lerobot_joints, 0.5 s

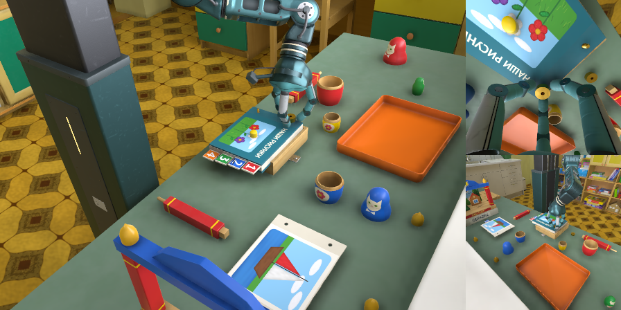R joints 56 14 64 -36 -95 -64, 218 -315 73, 0 0 -100, 98 19 0, 30, tips 0 -24 152, 19 11 151, -20 12 152. Torso joints 822. Base. Camera -546 -761 670, 60 50 -63, 60 -80 -7
{"j1.pos": 55.5, "j2.pos": 14.1, "j3.pos": 63.7, "j4.pos": -36.2, "j5.pos": -95.0, "j6.pos": -64.3, "grip.pos": 20, "thumb_x.pos": 0.0, "thumb_y.pos": -23.7, "thumb_z.pos": 151.8, "index_x.pos": 19.5, "index_y.pos": 11.2, "index_z.pos": 151.3, "middle_x.pos": -20.2, "middle_y.pos": 11.6, "middle_z.pos": 152.0, "t1.pos": 822.2, "forward.pos": 0.0, "left.pos": 0.0, "turn_left.pos": 0.0}

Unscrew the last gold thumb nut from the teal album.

{"j1.pos": 64.5, "j2.pos": 24.8, "j3.pos": 46.9, "j4.pos": -6.8, "j5.pos": -110.9, "j6.pos": -10.5, "grip.pos": 22, "thumb_x.pos": 0.0, "thumb_y.pos": -24.3, "thumb_z.pos": 152.8, "index_x.pos": 20.9, "index_y.pos": 12.1, "index_z.pos": 152.4, "middle_x.pos": -20.7, "middle_y.pos": 11.5, "middle_z.pos": 153.0, "t1.pos": 822.2, "forward.pos": -0.1, "left.pos": 0.0, "turn_left.pos": 0.0}
